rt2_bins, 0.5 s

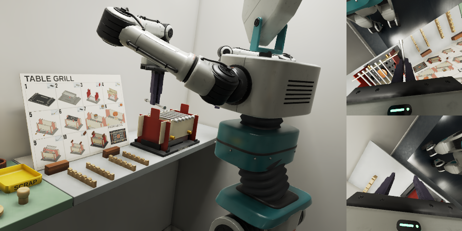R 437 -239 184, 0 -1 -100, -71 70 -1, 66. L 388 189 218, 0 1 -100, 13 99 1, 7. Base. Camera -436 818 397, 73 -65 -21, -64 -76 12

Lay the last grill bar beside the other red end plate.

0 128 128 128 128 128 128 124 158 78 108 127 127 196 255 128 128 128
